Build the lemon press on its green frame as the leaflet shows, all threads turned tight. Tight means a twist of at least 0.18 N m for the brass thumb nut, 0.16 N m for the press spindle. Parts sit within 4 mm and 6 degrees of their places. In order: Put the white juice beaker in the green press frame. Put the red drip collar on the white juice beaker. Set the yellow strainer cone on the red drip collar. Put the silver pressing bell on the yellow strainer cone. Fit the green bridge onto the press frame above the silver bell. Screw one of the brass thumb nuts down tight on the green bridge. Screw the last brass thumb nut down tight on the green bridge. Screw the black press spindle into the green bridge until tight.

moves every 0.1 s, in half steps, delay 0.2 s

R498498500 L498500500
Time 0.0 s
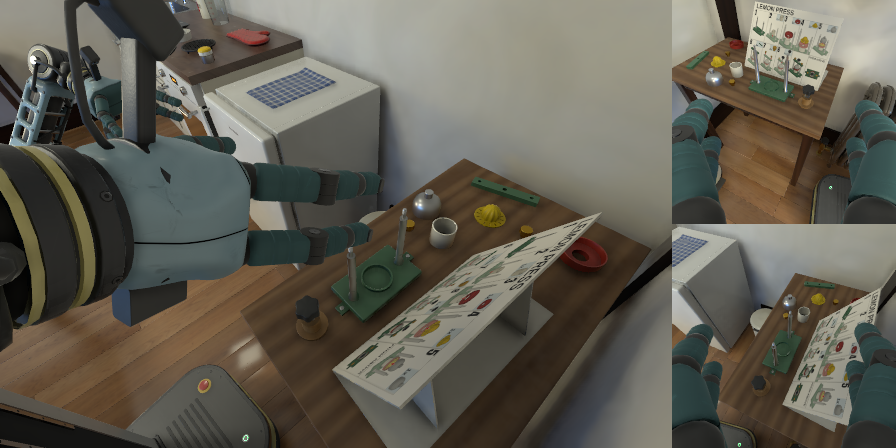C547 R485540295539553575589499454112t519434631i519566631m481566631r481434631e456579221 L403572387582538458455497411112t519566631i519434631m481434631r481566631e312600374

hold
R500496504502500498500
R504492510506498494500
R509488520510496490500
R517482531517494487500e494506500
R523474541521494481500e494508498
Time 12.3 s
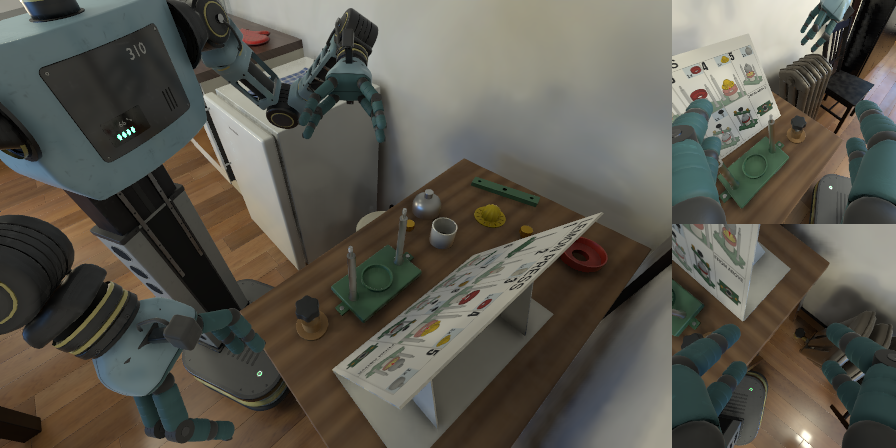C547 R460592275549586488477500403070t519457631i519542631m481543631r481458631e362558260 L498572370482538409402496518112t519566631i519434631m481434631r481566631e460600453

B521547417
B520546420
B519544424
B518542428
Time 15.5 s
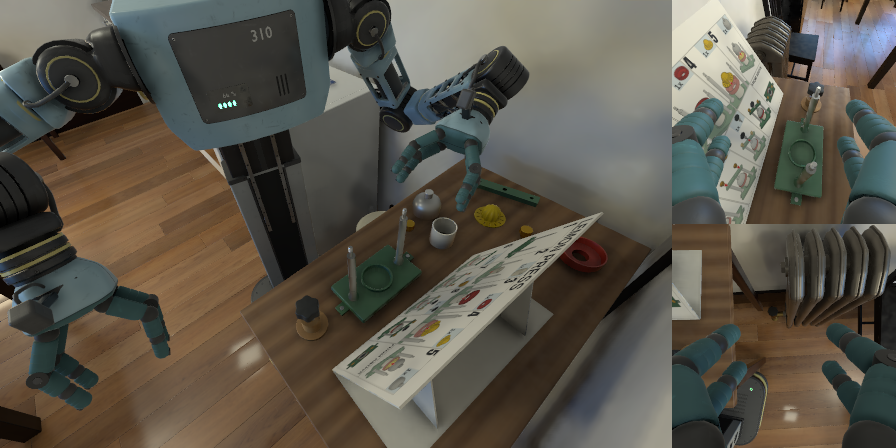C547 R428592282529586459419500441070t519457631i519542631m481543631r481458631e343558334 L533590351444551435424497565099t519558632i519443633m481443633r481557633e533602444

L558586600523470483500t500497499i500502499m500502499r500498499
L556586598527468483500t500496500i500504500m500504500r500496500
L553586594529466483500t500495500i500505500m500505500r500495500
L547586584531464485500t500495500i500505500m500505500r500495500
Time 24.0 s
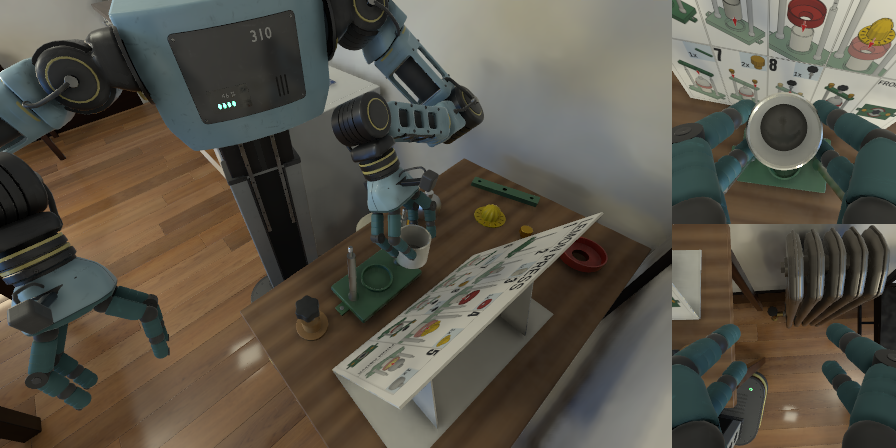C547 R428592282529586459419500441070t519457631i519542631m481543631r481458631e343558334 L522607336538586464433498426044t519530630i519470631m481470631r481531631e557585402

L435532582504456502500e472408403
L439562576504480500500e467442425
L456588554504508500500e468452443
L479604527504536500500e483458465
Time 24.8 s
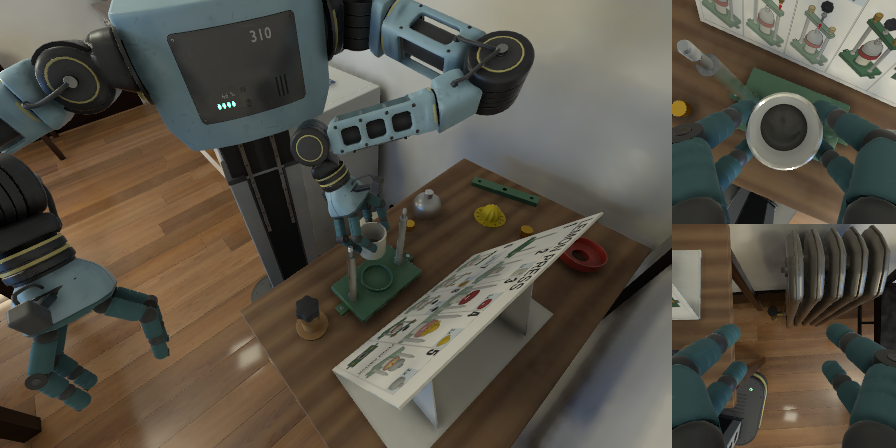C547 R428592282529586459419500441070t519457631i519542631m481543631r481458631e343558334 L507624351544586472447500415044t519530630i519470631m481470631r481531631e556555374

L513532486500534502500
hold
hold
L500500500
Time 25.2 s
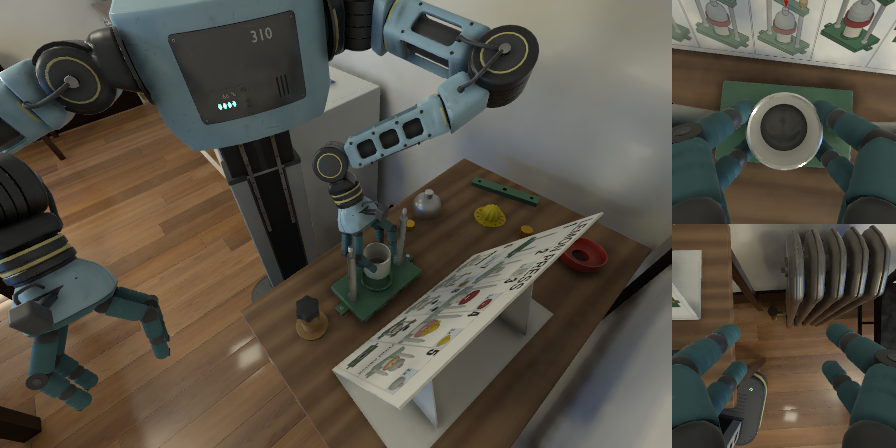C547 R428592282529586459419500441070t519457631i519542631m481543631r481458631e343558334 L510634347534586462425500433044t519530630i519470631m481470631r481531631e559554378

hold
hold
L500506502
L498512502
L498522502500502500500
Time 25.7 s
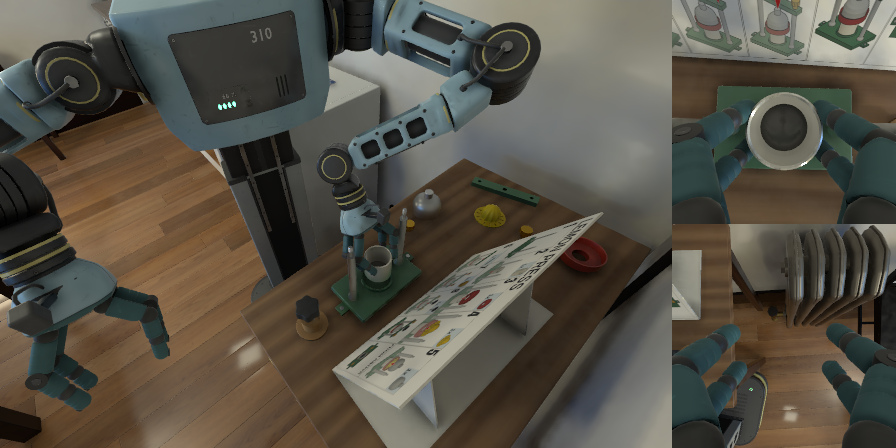C547 R428592282529586459419500441070t519457631i519542631m481543631r481458631e343558334 L510635347533586461423500436044t519530630i519470631m481470631r481531631e560554379

L498528504
L500530504
L500528504
L500520502
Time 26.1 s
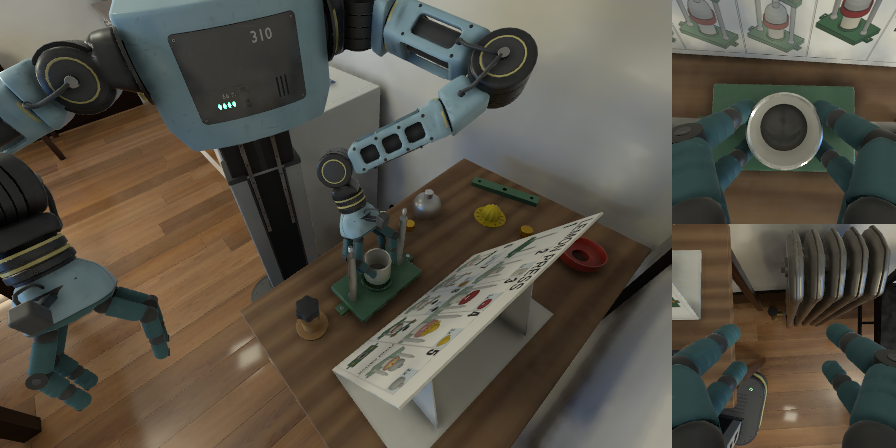C547 R428592282529586459419500441070t519457631i519542631m481543631r481458631e343558334 L510638346532586460423500436044t519530630i519470631m481470631r481531631e559556378

L500514502
hold
hold
hold
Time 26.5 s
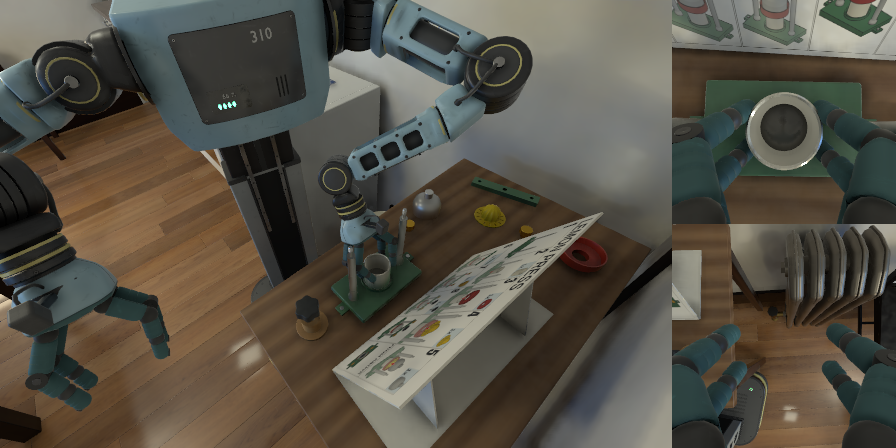C547 R428592282529586459419500441070t519457631i519542631m481543631r481458631e343558334 L510642347532586460423500437044t519530630i519470631m481470631r481531631e558558378

L500500502
Lt500493499i500511498m500511498r500488498
Lt500498500i500504500m500504500r500496500
Lt500501500i500499500m500499500r500501500
Lt500503500i500497500m500497500r500503500
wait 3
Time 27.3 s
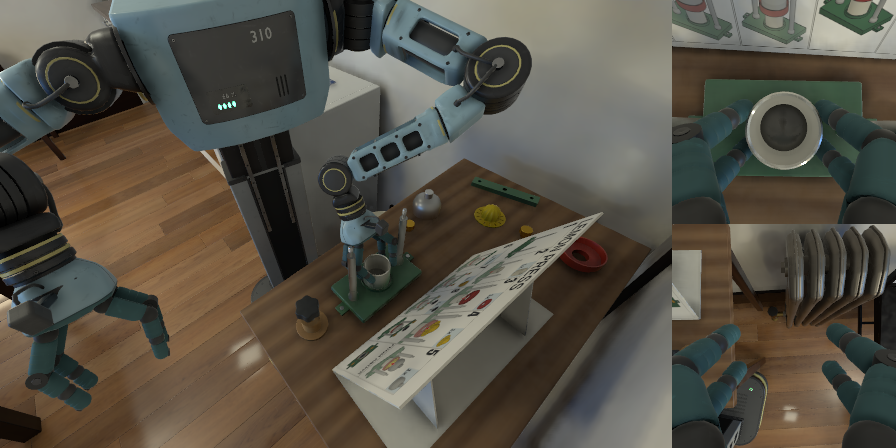C547 R428592282529586459419500441070t519457631i519542631m481543631r481458631e343558334 L510643347532586460423500437049t519533631i519467631m481467631r481534631e558558378

hold
L500492504t500501500
L498484506
L496468510m500499500
L489458514502498502500i500499500
L477458527506492506500
L462468543512482510500
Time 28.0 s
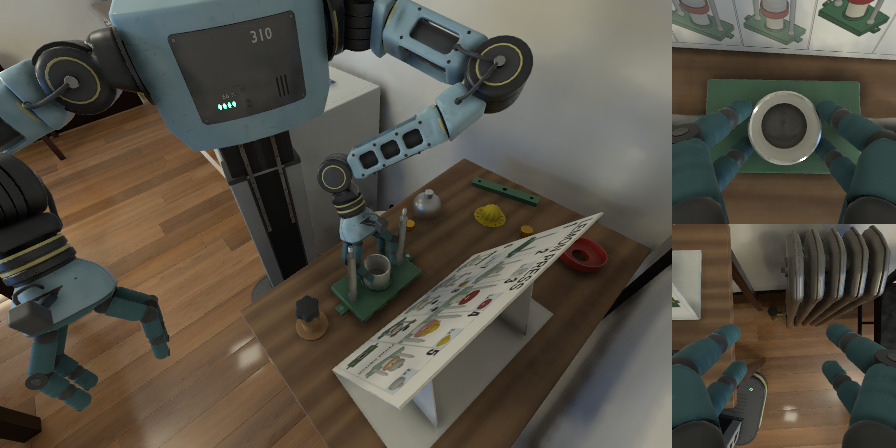C547 R428592282529586459419500441070t519457631i519542631m481543631r481458631e343558334 L510640347532586460423500437051t519534631i519467631m481467631r481534631e559557378

L452490560519468519500
L447510572527456529500t500501500i500499500m500499500
L455524576531446537500
L469532577530442543500i500499500r500501500e526532553
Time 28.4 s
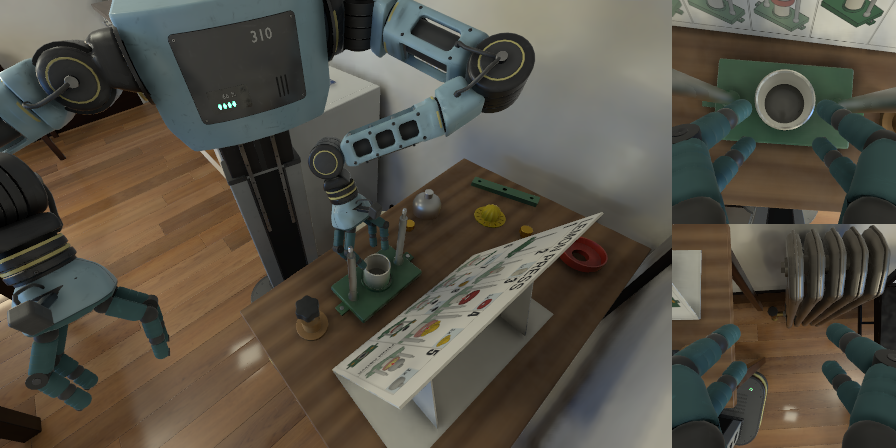C547 R428592282529586459419500441070t519457631i519542631m481543631r481458631e343558334 L504635353530590468428499430052t519534631i519466631m481466631r481534631e558558378

L491532570528438547500i500499500m500499500e547516582
L512530564524438549500t500501500i500498500m500498500r500502500e560502610
L534524559520438553500e569482645
L552518556514438553500t500502500r500502500
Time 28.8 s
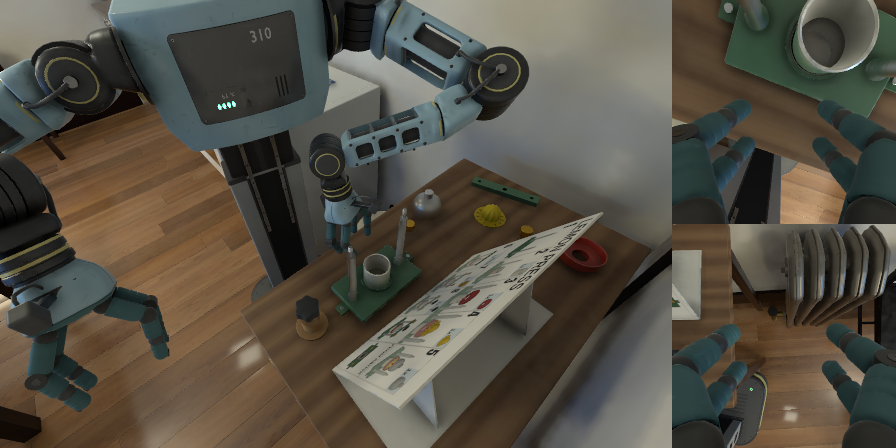C547 R428592282529586459419500441070t519457631i519542631m481543631r481458631e343558334 L498640365516598491454500411053t519535631i519465631m481465631r481534631e561564385

L576510551508442550500
L596502546504446546500t500502500i500498500m500498500r500502500
L615494536501456538500
L627486529499466528500t500503500i500497500m500497500r500503500
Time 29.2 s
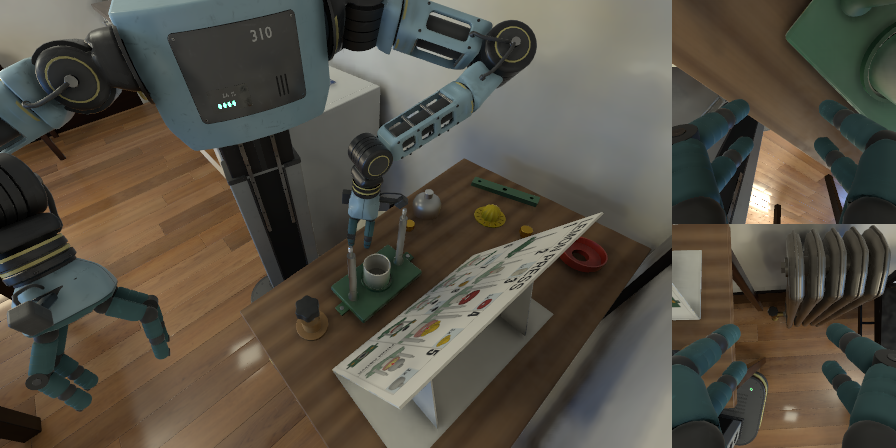C547 R428592282529586459419500441070t519457631i519542631m481543631r481458631e343558334 L505643375487599502487501401056t519536631i519464631m481464631r481536631e572559410

L635478519499480518500
L638474511500488510500t500504500i500496500m500496500r500504500
L638472503500498502500
L636470497500504496500t500504500i500495500m500495500r500505500
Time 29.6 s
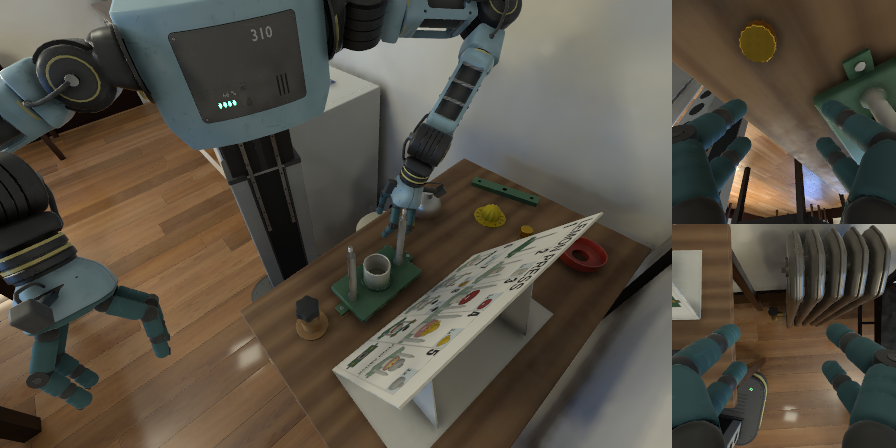C547 R428592282529586459419500441070t519457631i519542631m481543631r481458631e343558334 L524642380469595498508501400061t519539631i519462631m481462631r481538631e572549438

L636470491500510492500
L635470487500512488500t500505500i500495500m500495500r500505500
L635472481501516486500i500496500m500496500r500504500
L633476477501518482500t500505500i500495500m500495500r500505500
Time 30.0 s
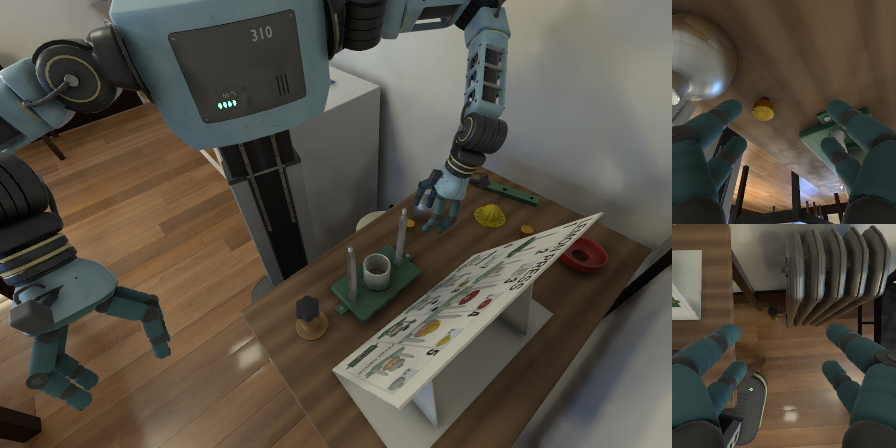C547 R428592282529586459419500441070t519457631i519542631m481543631r481458631e343558334 L547637379469595498508501400069t519543631i519457631m481457631r481543631e570546446

L633478473501522480500i500496500m500496500r500504500
L631480469499524478500t500504500i500495500m500495500r500505500
L631480465499526476500t500504500i500495500m500495500r500505500
L631482463497528474500t500505500i500495500m500495500r500505500
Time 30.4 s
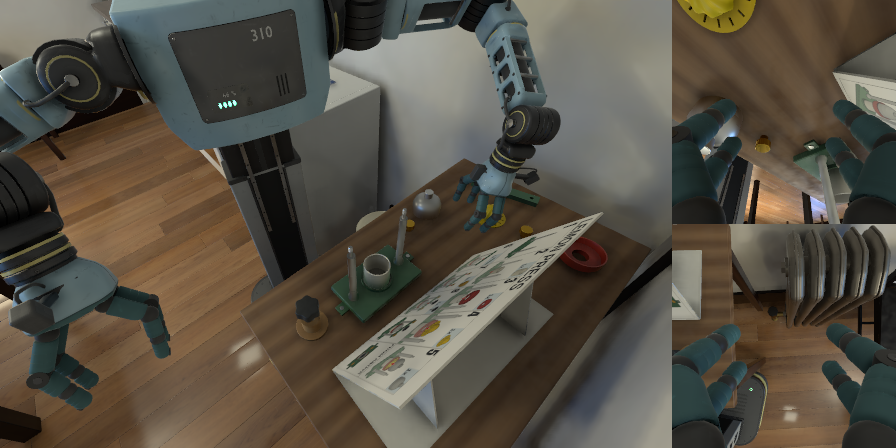C547 R429592282529586459419500441070t519457631i519542631m481543631r481458631e343558334 L569633376476597500499500400079t519548631i519453631m481453631r481547631e571545443

L632484461497530472500t500505500i500495500m500495500r500505500
L632488459495530470500t500505500i500495500m500495500r500505500e514502442
L630492455495530470500t500505500i500494500m500494500r500506500
L632498453493532470500t500505500i500495500m500495500r500505500
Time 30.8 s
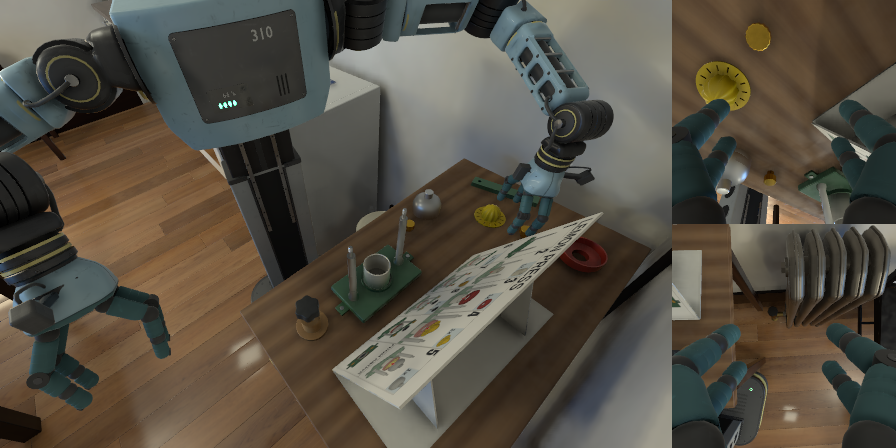C547 R429592282529586459419500441070t519457631i519542631m481543631r481458631e343558334 L592630370489599501484500401090t519553631i519447631m481447631r481553631e573547436

L626508455493530472500i500496500m500496500r500504500
L614518458491528474500
L583528467493520480500
L553532480495514486500
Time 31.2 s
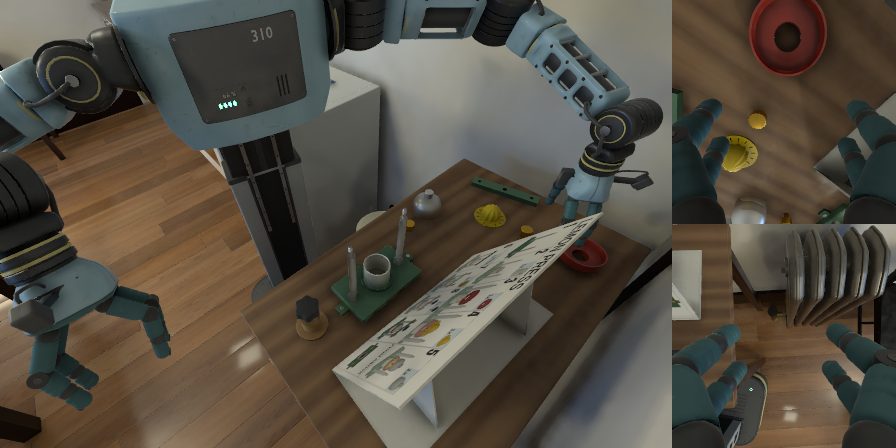C547 R429592282529586459419500441070t519457631i519542631m481543631r481458631e343558334 L613630362503600498467500406102t519559631i519441631m481441631r481559631e575548425

L524524489
hold
hold
hold
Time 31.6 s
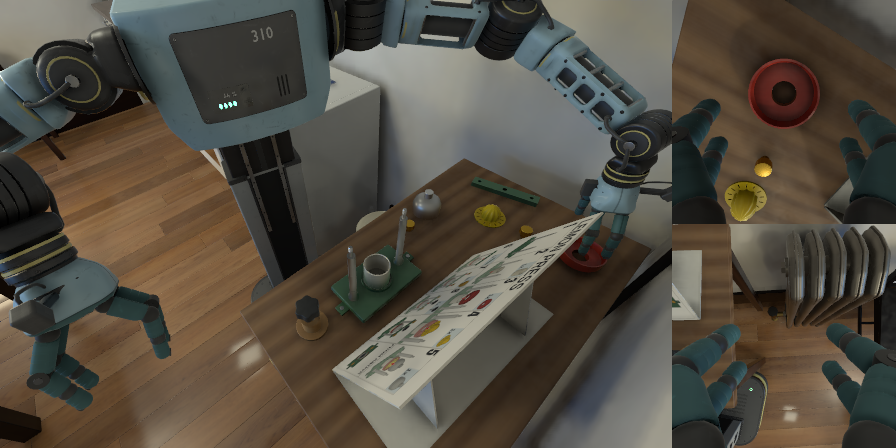C547 R429592282529586459419500441070t519457631i519542631m481543631r481458631e343558334 L625634358511599494459499409103t519560631i519440631m481440631r481560631e574551417

hold
hold
hold
hold
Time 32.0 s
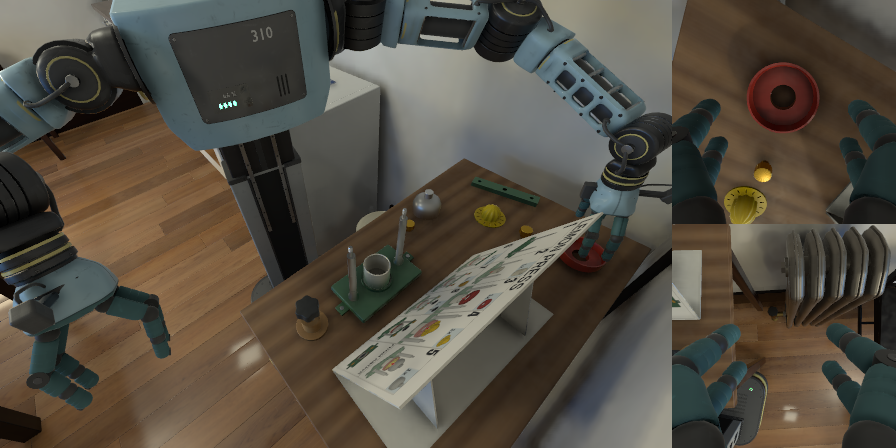C547 R429592282529586459419500441070t519457631i519542631m481543631r481458631e343558334 L625635357512599494458500409103t519560631i519440631m481440631r481560631e574551416

L496498500
hold
hold
L498498502
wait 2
L500504502t500496501i500504501m500504501r500496501
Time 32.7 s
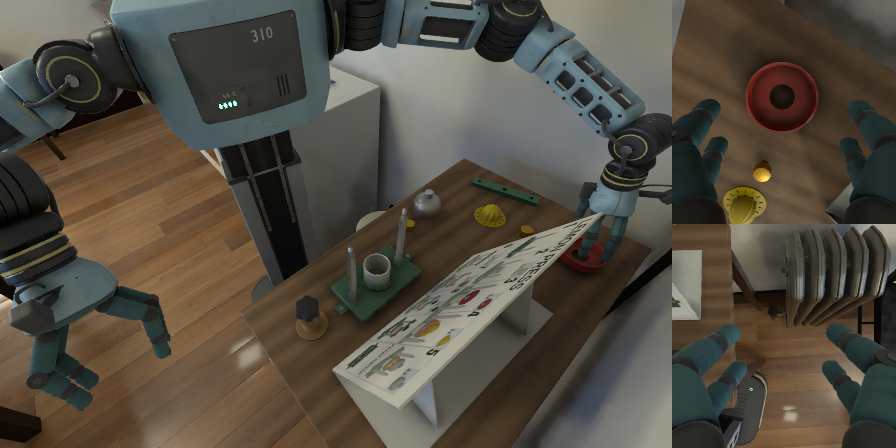C547 R429592282529586459419500441070t519457631i519542631m481543631r481458631e343558334 L625635357512599494458500409103t519560631i519440631m481440631r481560631e574551416

L500510502t500492502i500510502m500510502r500490502
L502522500t500498501i500502501m500502501r500498501
L504530500500500498500t500496501i500507501m500507501r500493501
L504538500t500498499i500501499m500501499r500499499
L506542500t500498499i500501499m500501499r500499499
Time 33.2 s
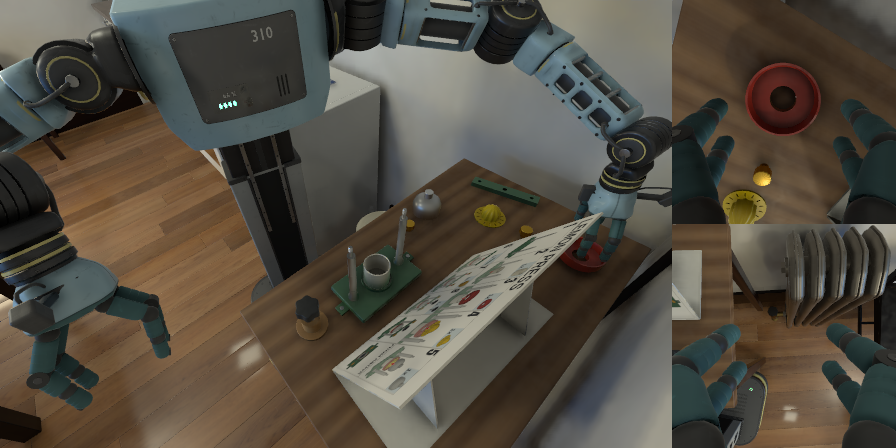C547 R429592282529586459419500441070t519457631i519542631m481543631r481458631e343558334 L625637357512599494458500409094t519555632i519445632m481445632r481555633e574552416

L506542500t500499499i500500499m500500499r500500499
L506542500t500499500i500503500m500503500r500497500
L504538500i500501499m500501499r500499499
L504534500t500496500i500505500m500505500r500495500
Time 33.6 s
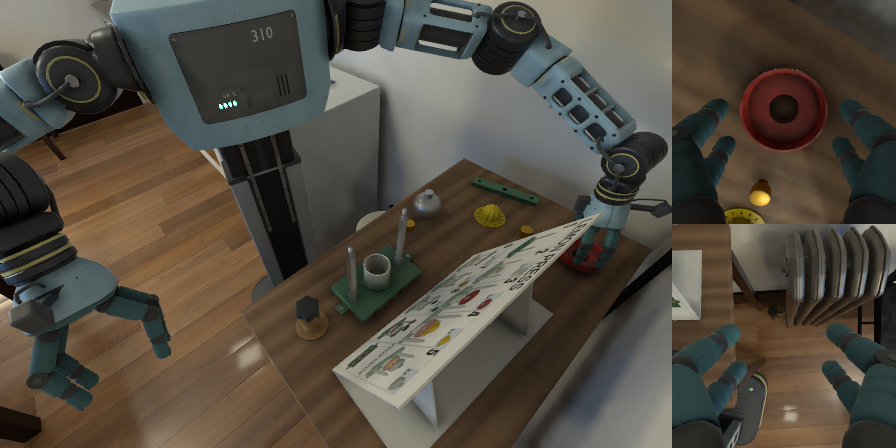C547 R429592282529586459419500441070t519457631i519542631m481543631r481458631e343558334 L627644357513599494458500409089t519553631i519447632m481447632r481553632e573555412

L502526500t500501500i500499500m500499500r500501500
L502518500t500501500r500501500
Li500498500m500498500
hold
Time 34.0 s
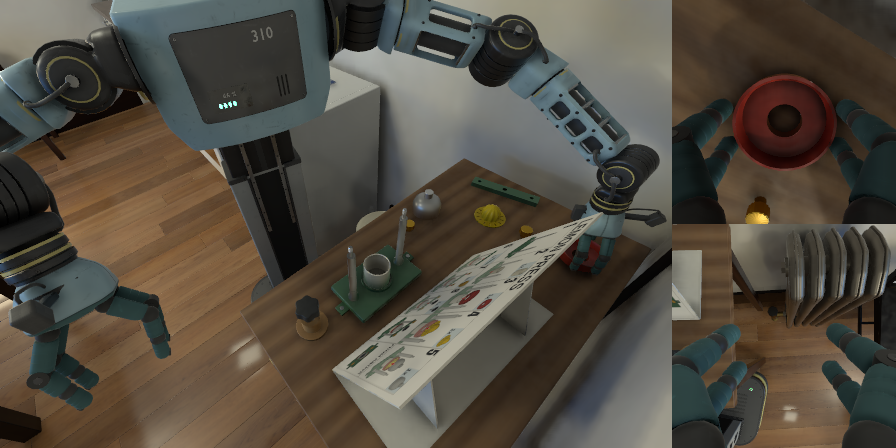C547 R429592282529586459419500441070t519457631i519542631m481543631r481458631e343558334 L627650357513599494458500409085t519551631i519450632m481450632r481550632e572559408

hold
Lt500495500i500504500m500504500r500495500
Lt500489500i500511500m500511500r500490500
Lt500499500i500501500m500501500r500499500
Lt500497500i500507500m500507500r500493500
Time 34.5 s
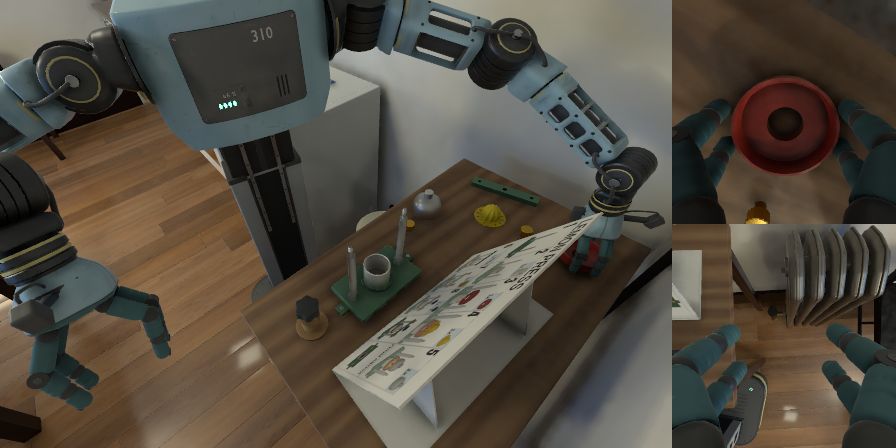C547 R429592282529586459419500441070t519457631i519542631m481543631r481458631e343558334 L628651357513599494458500409086t519551632i519449632m481449632r481551631e571560407

Lt500493500i500512500m500513500r500487500
Lt500489500i500518500m500518500r500482500
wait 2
L498492500
L496480502
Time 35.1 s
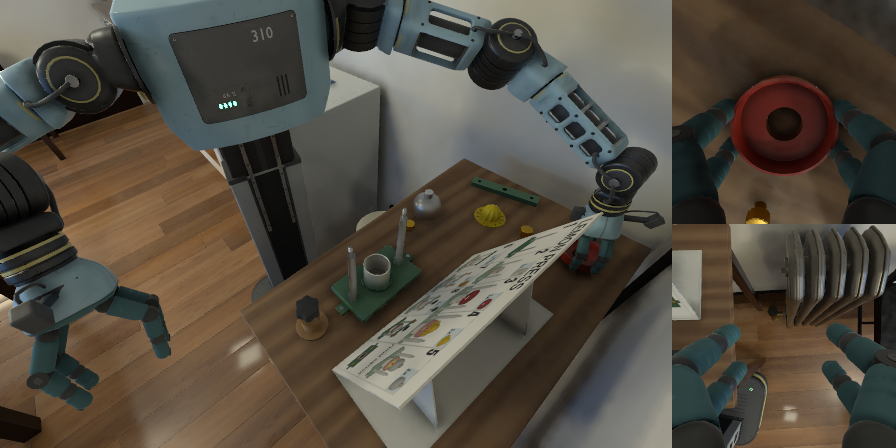C547 R429592282529586459419500441070t519457631i519542631m481543631r481458631e343558334 L628651357513599494458500409074t519545631i519455632m481455632r481546632e571560407

L484452505500506500500
L466424513500514500500
L437406522500524500500
L415402529500532500500
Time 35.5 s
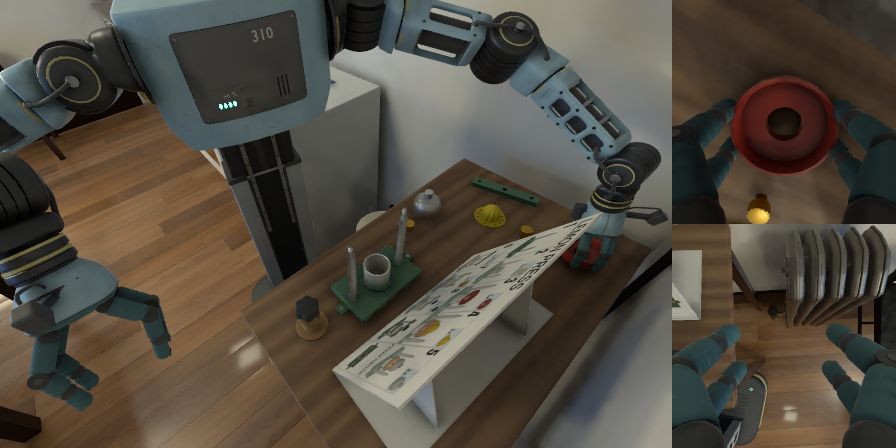C547 R429592282529586459419500441070t519457631i519542631m481543631r481458631e343558334 L627647357513599494457500410074t519545631i519455632m481455632r481546632e572558409

L397406530500538500500
L387412530500544502500
L381420524502546502500
L379426518502548502500
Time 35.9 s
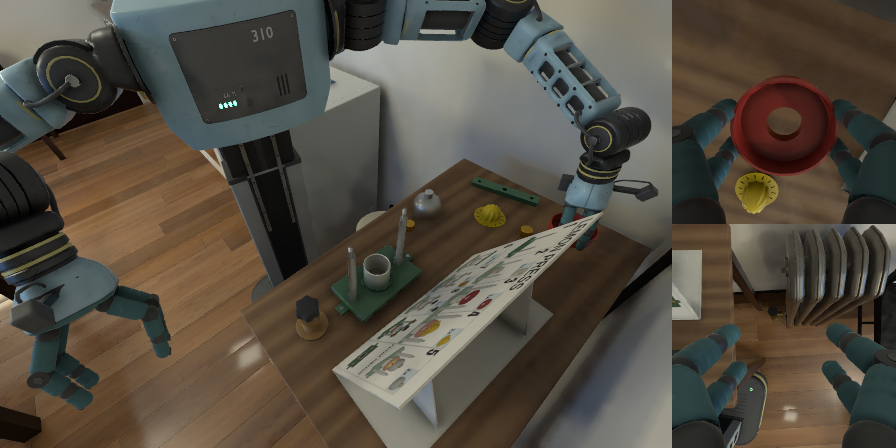C547 R429592282529586459419500441070t519457631i519542631m481543631r481458631e343558334 L614632361513599492442501419074t519545631i519455632m481455632r481546632e574549426

L378434509502548502500
L378440502502550502500
L380448492502550502500
L381454482502550502500
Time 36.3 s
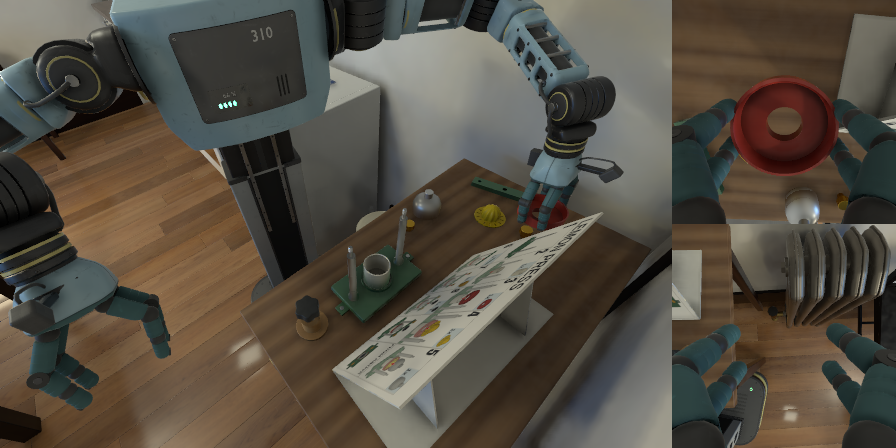C547 R429592282529586459419500441070t519457631i519542631m481543631r481458631e343558334 L594620363510599489422501437074t519545631i519455632m481455632r481546632e572545440

L381464470500550502500
L383472460500550502500
L384480452500550502500
Re500502500 L384486446502550502500e518498433
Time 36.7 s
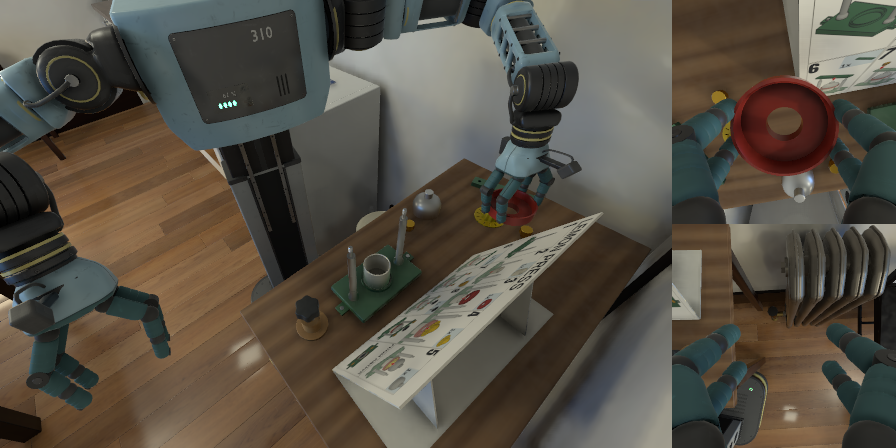C547 R429592282529586459419500441070t519457631i519542631m481543631r481458631e343558334 L575613360507599487408501461074t519545631i519455632m481455632r481546632e571544443

L384492442502548502500
L384498440500548502500
L382504440500548502500
L380510442500550502500
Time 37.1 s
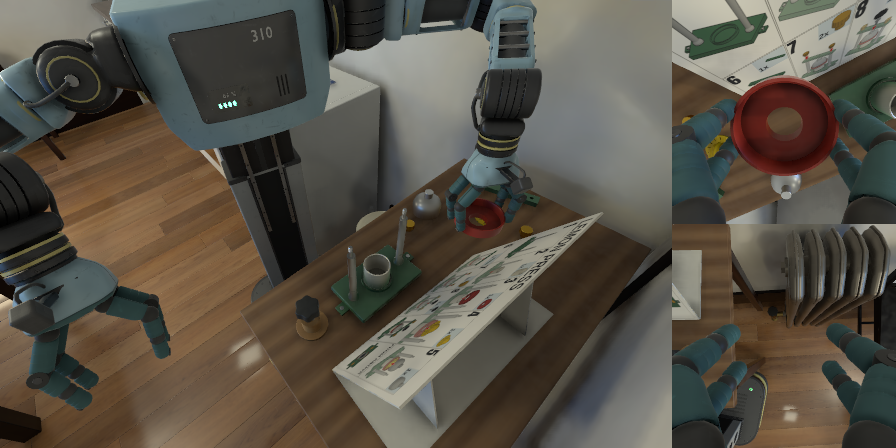C547 R429592282529586459419500441070t519457631i519542631m481543631r481458631e343558334 L556611351503599487401501488074t519545631i519455632m481455632r481546632e574544433

L378518447500548502500
L373526457498546502500
L373534479498538502500e485516405
L376542503498530502500e483516419
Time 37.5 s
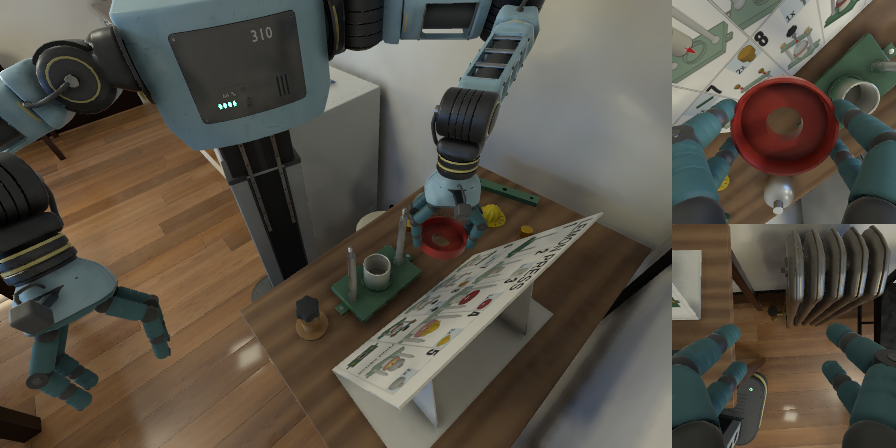C547 R428592282529586459419500441070t519457631i519542631m481543631r481458631e343558334 L537613341499599487401501516074t519545631i519455632m481455632r481546632e575545416

L389550528
L406554545
L434548542
L463538531
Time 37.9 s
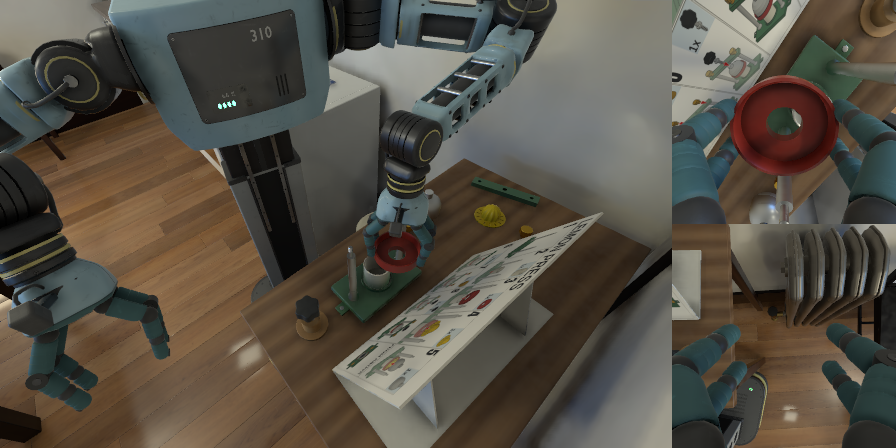C547 R428592282529586459419500441070t519457631i519542631m481543631r481458631e343558334 L517620342497599487405501531074t519545631i519455632m481455632r481546632e572548402

L483524517500498500500
hold
hold
hold
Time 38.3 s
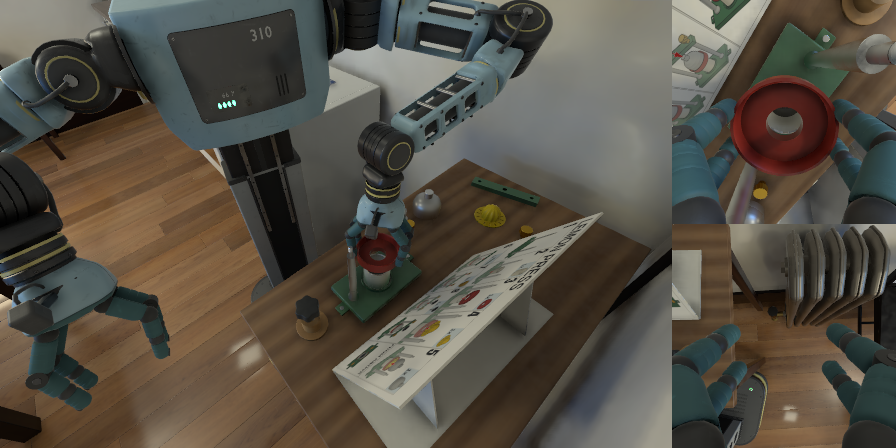C547 R428592282529586459419500441070t519457631i519542631m481543631r481458631e343558334 L510627346496599487405501531074t519545631i519455632m481455632r481546632e571552399

hold
hold
hold
L504500502
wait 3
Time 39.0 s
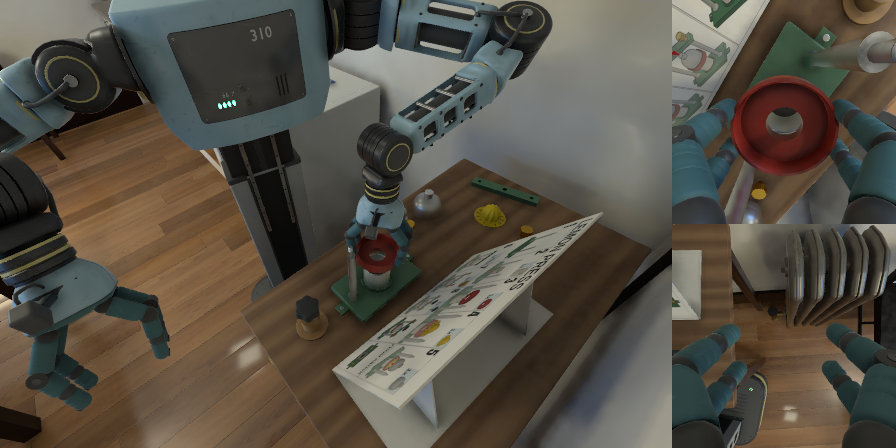C547 R428592282529586459419500441070t519457631i519542631m481543631r481458631e343558334 L510627346497599487405501531074t519545631i519455632m481455632r481546632e571552398

L500498502
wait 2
L500504502
L500512502
L498524502
L498532502
L498534504
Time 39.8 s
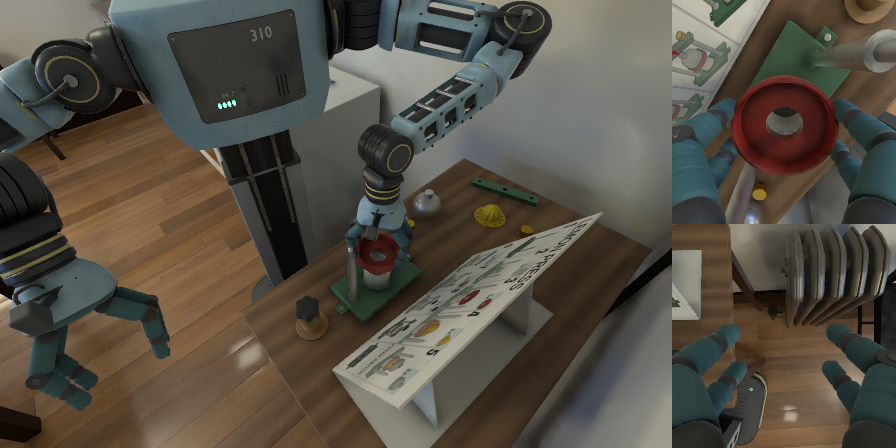C547 R428592282529586459419500441070t519457631i519542631m481543631r481458631e343558334 L511628346497599487405501531074t519545631i519455632m481455632r481546632e571552399

L500530504
L500522504
L500514502
L500506502
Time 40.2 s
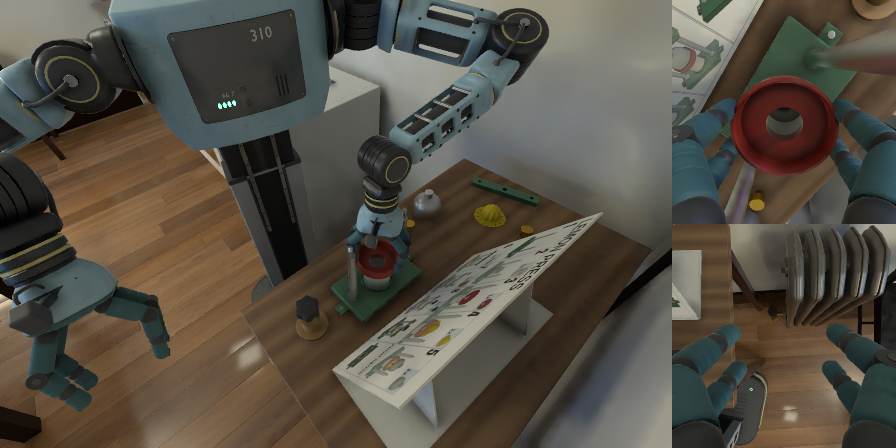C547 R428592282529586459419500441070t519457631i519542631m481543631r481458631e343558334 L510633346497599487405501531074t519545631i519455632m481455632r481546632e570555398

L500502502
hold
hold
hold
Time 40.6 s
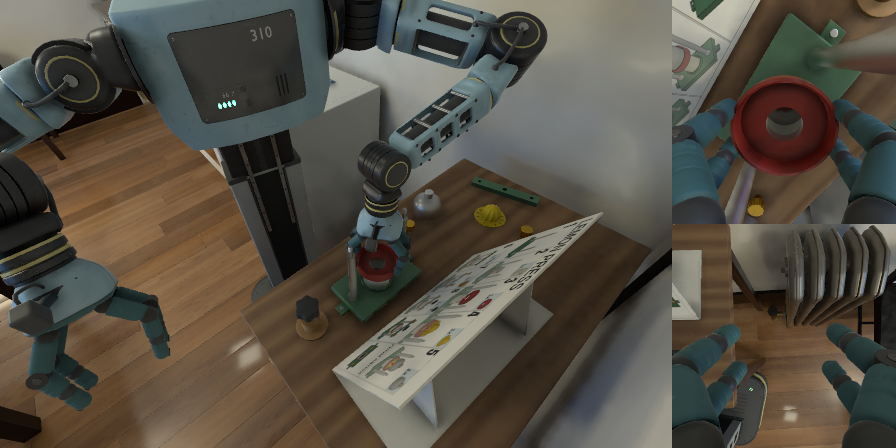C547 R428592282529586459419500441070t519457631i519542631m481543631r481458631e343558334 L510635346497599487405501531074t519545631i519455632m481455632r481546632e570556397

L500498502
Lt499493500i500511500m500512500r500487500
Lt500498500i500504500m500504500r500496500
Lt500501500i500499500m500499500r500501500
Lt500503500i500497500m500497500r500503500
L500498502t500503500i500497500m500497500r500503500
hold
Lt500502500
Li500498500m500498500r500501500
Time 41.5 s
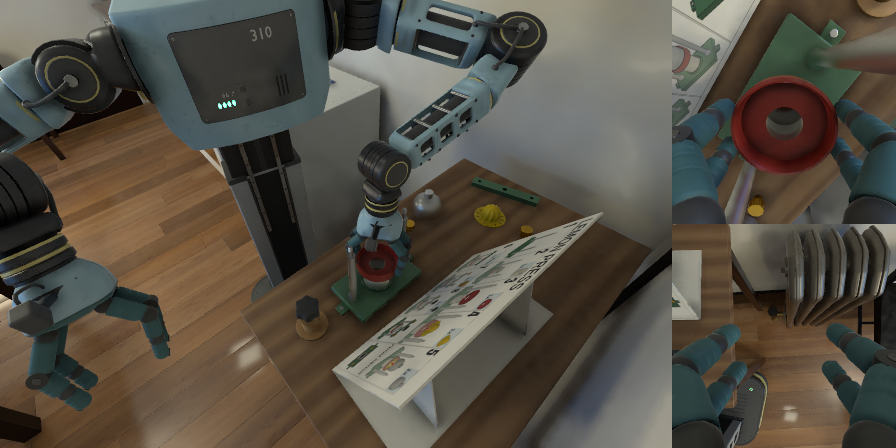C547 R428592282529586459419500441070t519457631i519542631m481543631r481458631e343558334 L510635346497599487405501531081t519549631i519452632m481451632r481549631e570556398

Lr500501500
hold
Lt500501500r500501500
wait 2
L500492502i500499500
L500482502
L502460502500502500500
L506440498
L526426487502506500500i500499499
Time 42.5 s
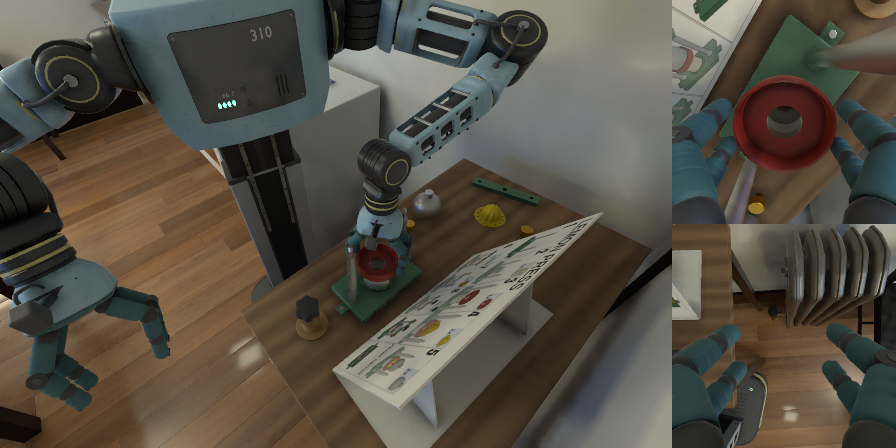C547 R428592282529586459419500441070t519457631i519542631m481543631r481458631e343558334 L510633346496599487405501531085t519551631i519450632m481450632r481550632e570555398

L551424474m500499500
L581440469498492502500t499497500i500505500m500505500r500495500
L603460472490472502500i500503500m500502500r500498500
L611480486484448503500i500505500m500504500r500496500
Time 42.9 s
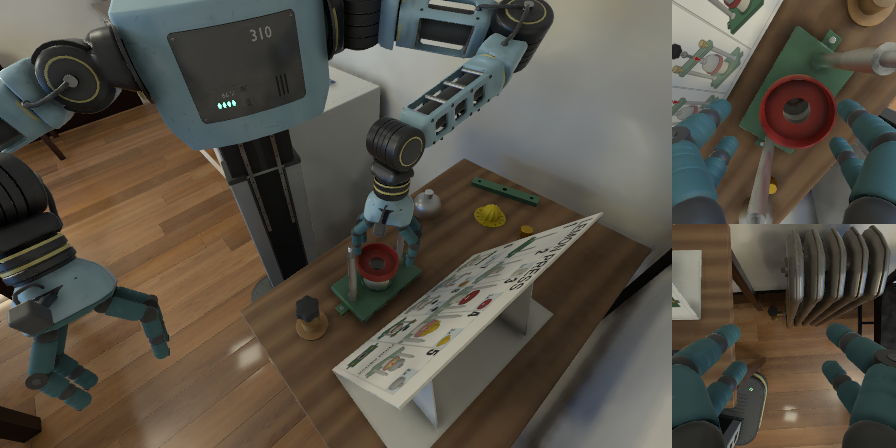C547 R428592282529586459419500441070t519457631i519542631m481543631r481458631e343558334 L515622344496599488406500533086t519551631i519449631m481450632r481550632e572550400

L610492500478432503500t500497500i500502500
L603504518474426501500i500505500m500504500r500496500
L597512532474422497500t500496500i500503500
L592518547474424495500t500498500i500505500m500503500r500497500
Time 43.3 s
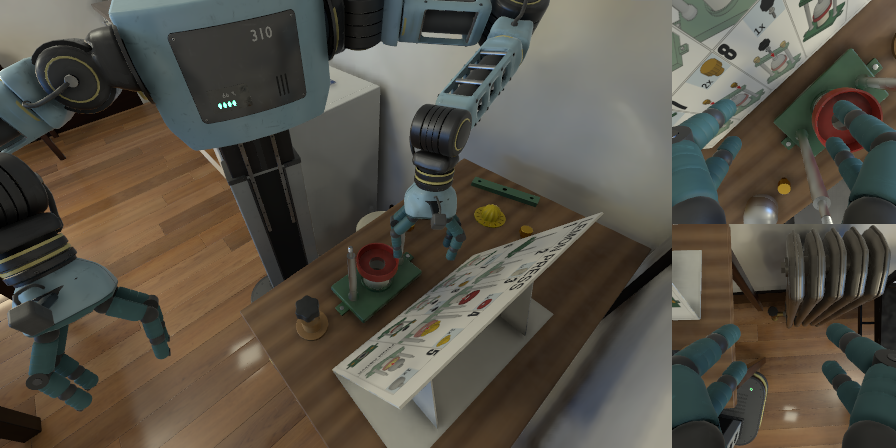C547 R429592282529586459419500441070t519457631i519542631m481543631r481458631e343558334 L533618341499598478400500505078t518547631i519453631m481453632r481547632e574548413

L588520559474424493500t500494500i500510500m500509500r500491500
L586522567476426489500t500499500i500502500m500501500r500498500
L578520569478430487500t500494500i500508500m500508500r500492500
L562518560484444489500t500500499i500497500m500498500r500502500
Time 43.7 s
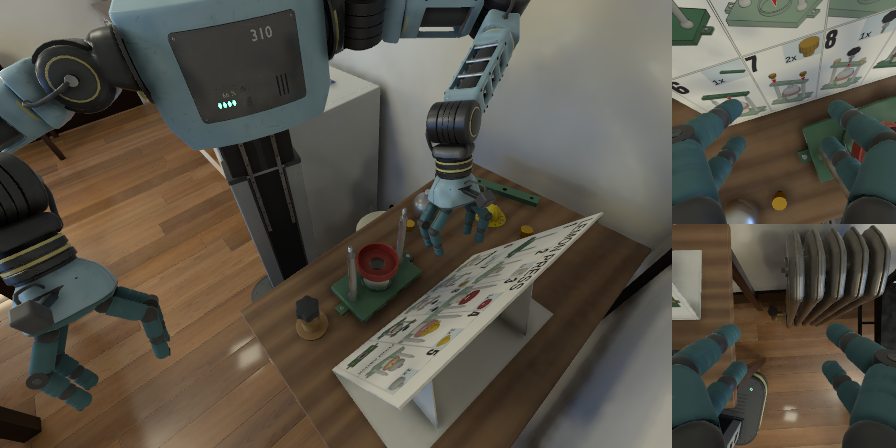C547 R428592282529586459419500441070t519457631i519542631m481543631r481458631e343558334 L549621348513593466407499462066t518543631i519460631m481459632r481541632e574548430

L542512546488458492500
L523508529t500502500
L511502514496488496500m500498499
hold
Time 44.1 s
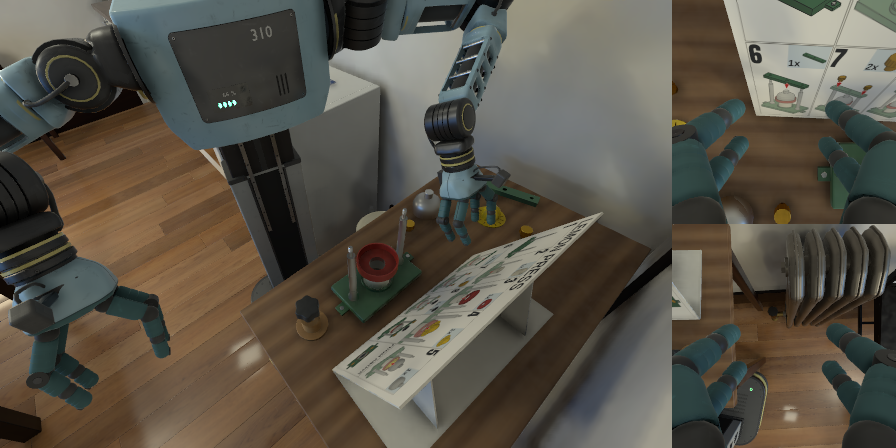C547 R428592282529586459419500441070t519457631i519542631m481543631r481458631e343558334 L559624357529589465423499436066t518542631i519460631m481459632r481541632e572547441

hold
hold
hold
B499500505
B497499518
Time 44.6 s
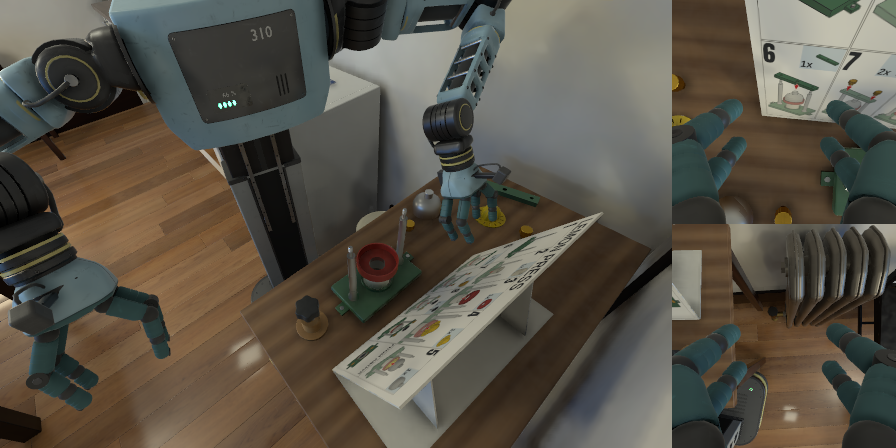C547 R428592282529586459419500441070t519457631i519542631m481543631r481458631e343558334 L560624358531588465425500433068t518542631i519458631m481458631r481542632e571546442

B495498536
B493498552
B491498561
B491497563
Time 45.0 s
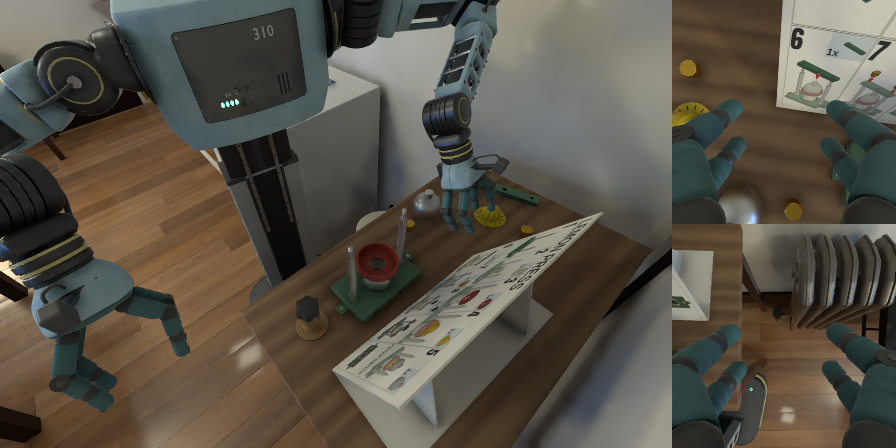C547 R437592282532586461423500436070t519457631i519542631m481543631r481458631e346558330 L563624367533588467430500428068t518542631i519458631m481458631r481542632e569546449

B492497556
B494498543
B496499524
hold
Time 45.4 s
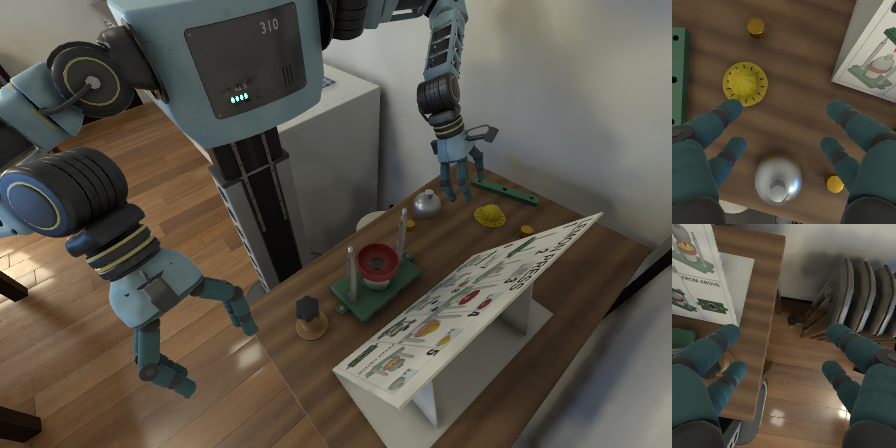C547 R456592286538586467436499423070t519457631i519542631m481543631r481458631e360558316 L566624391539588473444499417068t518542631i519458631m481458631r481542632e558546473

hold
hold
hold
hold
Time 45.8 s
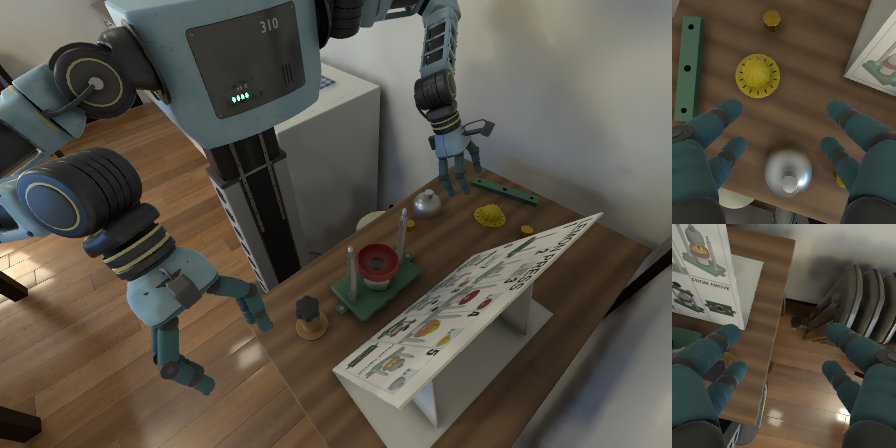C547 R459592286539586468438500422070t519457631i519542631m481543631r481458631e363558314 L566624394539588474446500416068t518542631i519458631m481458631r481542632e554546478

L512498504500496500500
L528498507500492500500
L554500508500486500500
L572506509500482500500
